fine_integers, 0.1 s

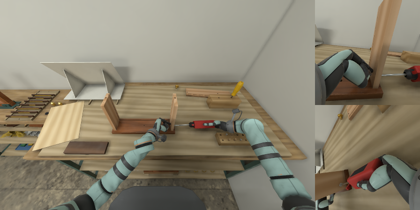R 457 -259 66, 0 100 -8, 61 -7 -79, 35, tips 14 16 104, 16 63 105, 5 63 105. L 458 -68 69, 32 -79 -52, -95 -25 -21, 0, tips 18 -37 68, 14 -40 105, 5 -36 62. Base. Head 0 42. Camera 115 -3 583, 69 0 -72, 0 -100 0
45742,-25853,6600,-15870,-5399,-4992,3507,1417,1558,10427,1629,6321,10503,501,6330,10521,45811,-6766,6891,18178,-15763,12113,0,1763,-3716,6758,1442,-4023,10463,513,-3629,6219,0,0,0,-14,7325

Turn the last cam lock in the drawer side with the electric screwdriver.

45639,-25501,6610,-15856,-5415,-4982,2055,1862,5958,8230,1706,3012,9207,491,4490,9844,45797,-6839,6905,18162,-15761,12120,0,1720,-3682,6772,1415,-4043,10451,515,-3629,6209,6,6,0,-14,7325
